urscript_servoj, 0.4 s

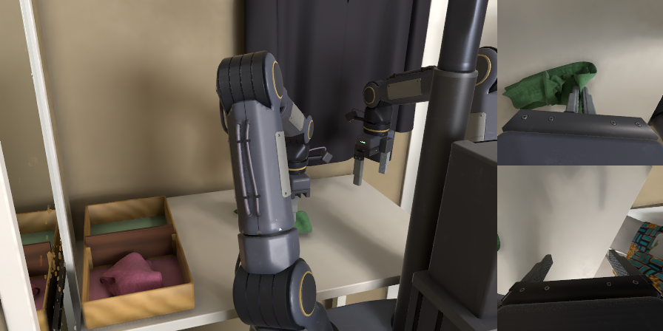R joints -16 22 -14 89 -16 71 -16, 475 -231 97, 1 0 -100, 42 -91 0, 110. L joints -41 27 -10 103 -14 61 -51, 391 37 55, 0 0 -100, -100 1 0, 6. Torso joints 292. Base. Camera -502 424 580, 88 -28 -38, -30 -95 1
servoj([-0.2860, 0.3786, -0.2432, 1.5583, -0.2716, 1.2397, -0.2877]) # right
rq_move(0) # right
servoj([-0.7110, 0.4785, -0.1825, 1.7996, -0.2467, 1.0695, -0.8968]) # left
rq_move(241) # left
set_torso([0.292])
set_base([0.000, 0.000, 0.0000])

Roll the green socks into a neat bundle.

servoj([-0.6738, 0.5053, -0.2442, 1.5988, -0.2074, 1.2159, -0.7627]) # left
rq_move(249) # left
set_base([0.000, 0.000, -0.0002])
